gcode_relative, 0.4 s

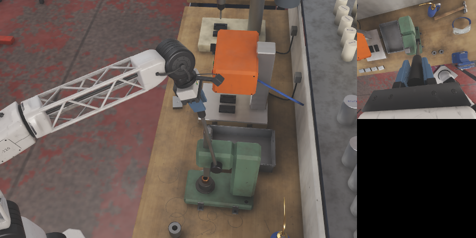R 635 -155 612, 26 -26 -93, -71 -70 0, 26. Camera 115 -809 1502, 37 55 -75, 80 -60 -5

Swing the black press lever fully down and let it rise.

G91 G1 X-57.6 Y58.9 Z-28.8 A-0.5 B-0.4 C0.0 S19.9
